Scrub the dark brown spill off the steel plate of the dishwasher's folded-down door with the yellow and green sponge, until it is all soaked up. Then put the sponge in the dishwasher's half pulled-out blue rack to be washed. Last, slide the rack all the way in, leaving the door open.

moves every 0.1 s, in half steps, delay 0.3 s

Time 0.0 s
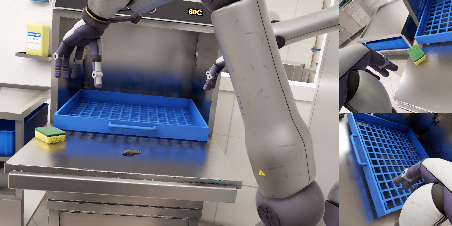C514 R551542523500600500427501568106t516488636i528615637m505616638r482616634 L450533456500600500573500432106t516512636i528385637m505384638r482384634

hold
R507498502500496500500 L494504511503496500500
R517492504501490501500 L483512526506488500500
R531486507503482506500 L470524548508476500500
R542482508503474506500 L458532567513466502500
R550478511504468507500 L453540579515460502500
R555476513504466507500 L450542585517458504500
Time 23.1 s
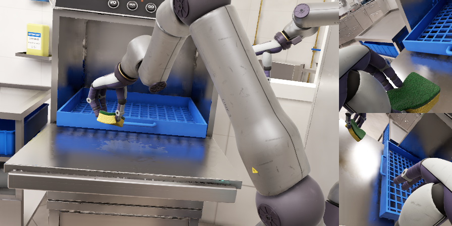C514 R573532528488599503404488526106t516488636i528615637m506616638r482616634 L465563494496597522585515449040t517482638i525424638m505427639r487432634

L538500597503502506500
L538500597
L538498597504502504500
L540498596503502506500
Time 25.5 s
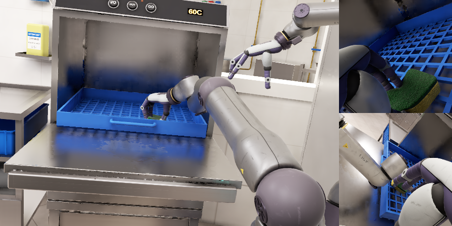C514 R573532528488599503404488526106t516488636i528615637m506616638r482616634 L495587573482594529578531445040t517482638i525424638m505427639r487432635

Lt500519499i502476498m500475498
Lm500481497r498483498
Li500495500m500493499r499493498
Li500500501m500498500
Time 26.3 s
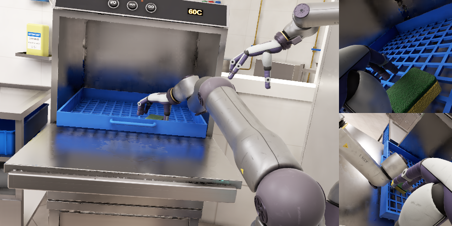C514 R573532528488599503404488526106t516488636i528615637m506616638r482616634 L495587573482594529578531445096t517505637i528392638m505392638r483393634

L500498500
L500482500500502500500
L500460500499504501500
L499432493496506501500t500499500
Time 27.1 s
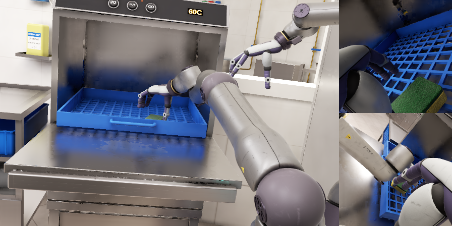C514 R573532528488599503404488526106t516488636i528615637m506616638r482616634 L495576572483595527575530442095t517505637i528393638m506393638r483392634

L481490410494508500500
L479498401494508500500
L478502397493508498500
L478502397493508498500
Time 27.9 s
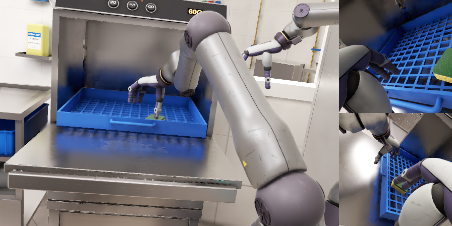C514 R573532528488599503404488526106t516488636i528615637m505616638r482616634 L488567535486596522568526431095t517504637i528393638m506393638r483392634

L490586480492510500500
L496584501494508500500
L498566507497504500500
L500540506497502500500
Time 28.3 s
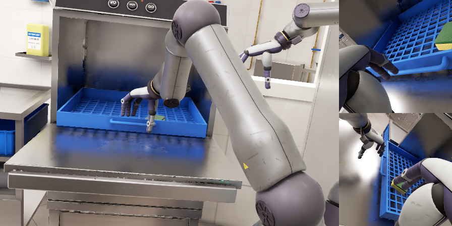C514 R573532528488599503404488526106t516488636i528615637m505616638r482616634 L484578520487598518563522425095t517504637i528393638m505393638r483392634

hold
L499502501
hold
hold
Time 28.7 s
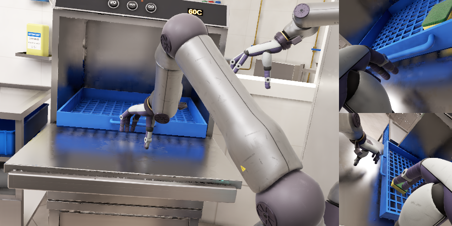C514 R573532528488599503404488526106t516488636i528615637m506616638r482616634 L484590521488598515560520422095t517504637i528393638m506393638r483392634

L496500514503500500500t500495500i500505500m500506500r501506500
L493500531t500489500i499511500m500511500r501511500
L487502546503500503500t500489500i499511500m500512500r501512500
L484500560504500504500t500489500i499511500m500512500r501512500
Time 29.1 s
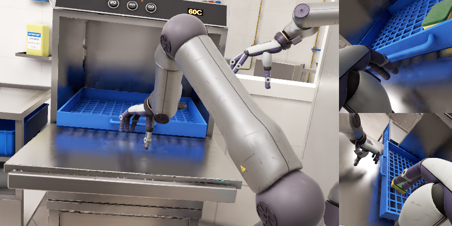C514 R573532528488599503404488526106t516488636i528615637m506616638r482616634 L484590522488598516560520423094t517504637i528393638m505393638r483393634

L483502568505500503500t500489500i499511500m500512500r501512500
L484502576505500503500t500490500i499507500m500512500r501512500
L486504577505500506500t500491500i499508500m500512500r501512500
L490502579508500506500t500491500m500512500r501512500
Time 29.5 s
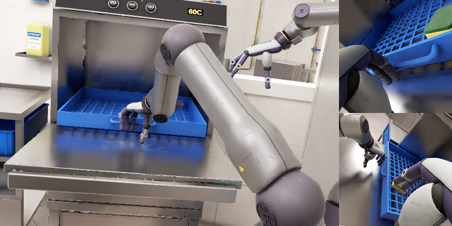C514 R573532528488599503404488526106t516488636i528615637m505616638r482616634 L481590532486597518560523423063t517490637i526414638m506408638r484408634

L493504579509500508500t500490500i500503501m500511500r501510500
L495504579511500509500t500489500i500500501m500505500r500505500
L498502576511500509500t500498500i500499501r500503500
L499502571509502508500t501488497i500503499m500505499
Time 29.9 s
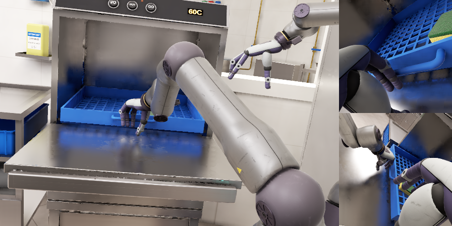C514 R573532528488599503404488526106t516488636i528615637m506616638r482616634 L478590549482596524559529425036t517479637i524430637m506423638r486423634

L501502558507502507500t502479493i499507497m500508497
L502502544505502506500t501479494
L504502526t499506502i501488504m500497501
Li502481506
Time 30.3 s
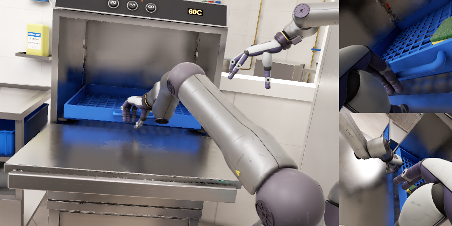C514 R573532528488599503404488526106t516488636i528615637m505616638r482616634 L476590564477592530557538427017t517467636i523438635m505429637r486427634

Li502480506
Li502482504
Li501484503
L498498504i501486502
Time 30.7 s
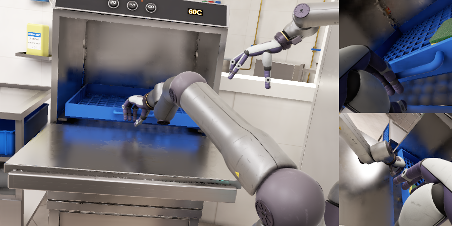C514 R573532528488599503404488526106t516488636i528615637m505616638r482616634 L477590568475591532556540427017t517466636i524435636m505429637r486428634

L498498507i501488501
L499500511i501489501
L499500511
L499500511i501491501
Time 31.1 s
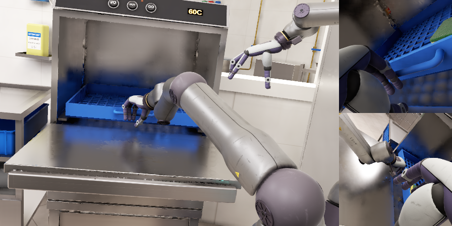C514 R573532528488599503404488526106t516488636i528615637m506616638r482616634 L476590568475591532556541428024t517468636i524427639m506428638r486428634

L499500511i501492501
L501500513500500500500i501493501
L499500511
L499500511i500495500
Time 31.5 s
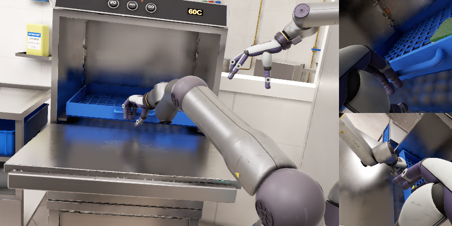C514 R573532528488599503404488526106t516488636i528615637m506616638r482616634 L476590571475591532556541428025t517469636i525425638m506428638r486428634

L499500511
L501502513i501493501
L504502513
L503502497i501487503
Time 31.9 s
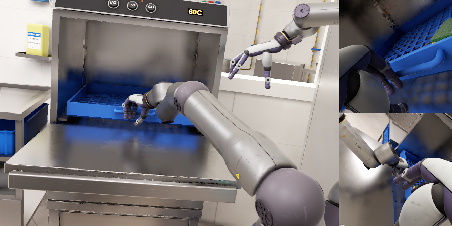C514 R573532528488599503404488526106t516488636i528615637m505616638r482616634 L476590573475591533556541428023t517469636i524430637m506428638r486428634

Li501483504
Li501484503
hold
L504504502i501487502
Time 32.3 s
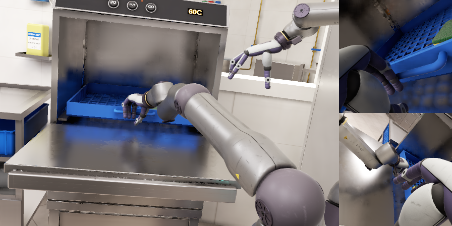C514 R573532528488599503404488526106t516488636i528615637m505616638r482616634 L475589573475591533556541428023t517469636i524431637m506428638r486428634

hold
L507502496t500505500i502481502m500495500r500495500
L512496481495500497500t500511500i502473501m500489500r499489500
L518484463492500494500t500515500i503468499m500485500r499485500
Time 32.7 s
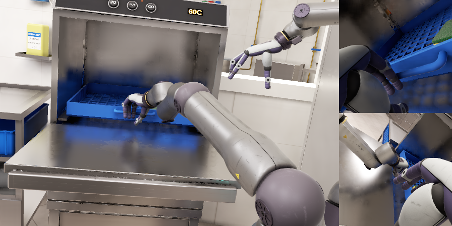C514 R573532528488599503404488526106t516488636i528615637m506616638r482616634 L475589573475591533556541428023t517469636i524430637m505428638r486428634

L523468445491500492500t500517500i503467496m500484500r499484500
L525456432488500492500t500518500i503469494m500483500r499485500
L525454426486500491500t500518500i501488498m500482500r498483500
L524452428486500491500t500518500i500499502m500482500r499484500
